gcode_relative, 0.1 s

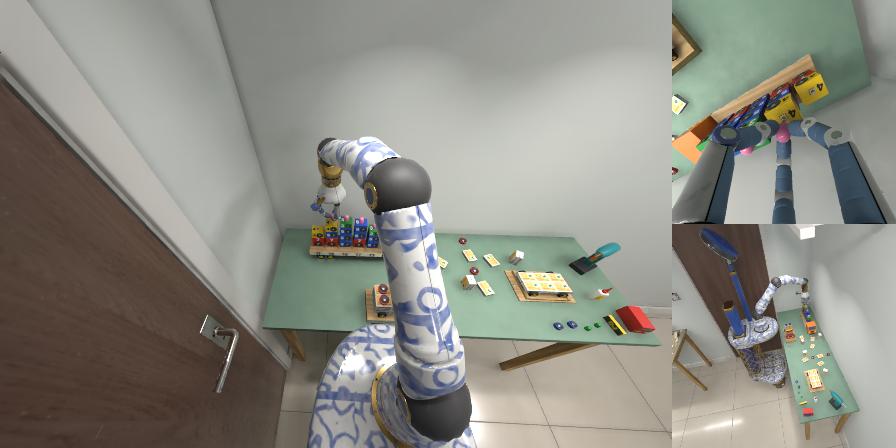R 568 203 220, 1 0 -100, 86 52 1, 12, tips 0 -15 145, 12 7 145, -11 7 145. Base. Camera 18 156 800, 66 4 -75, 6 -100 0

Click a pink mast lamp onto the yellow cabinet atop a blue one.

G91 G1 X0.1 Y1.1 Z-2.1 A0.0 B0.0 C0.0 S0.0
